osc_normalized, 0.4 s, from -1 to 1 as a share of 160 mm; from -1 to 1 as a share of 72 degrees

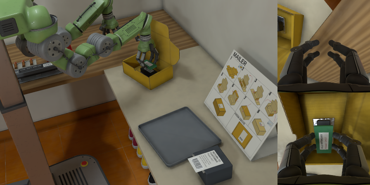R 608 30 85, 0 0 -100, 97 22 0, 43, tips 19 -29 146, 18 30 146, -18 30 146, -18 -29 146. L 512 269 152, 9 2 -100, -55 84 -3, 24, tips 19 20 147, 18 -20 146, -18 -19 146, -18 20 146. Base. Camera -62 -1528 1134, 29 75 -59, 90 -42 -10

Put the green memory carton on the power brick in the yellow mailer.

[-0.002, -0.001, -0.133, 0.000, 0.000, 0.000, 0.35, 0.000, -0.058, 0.010, 0.000, 0.085, 0.016, 0.000, 0.078, 0.015, 0.000, -0.078, 0.015, 0.000, 0.000, 0.000, 0.000, 0.000, 0.000, 0.62, 0.000, 0.000, 0.000, 0.000, 0.000, 0.000, 0.000, 0.000, 0.000, 0.000, 0.000, 0.000, 0.000, 0.000, 0.000]
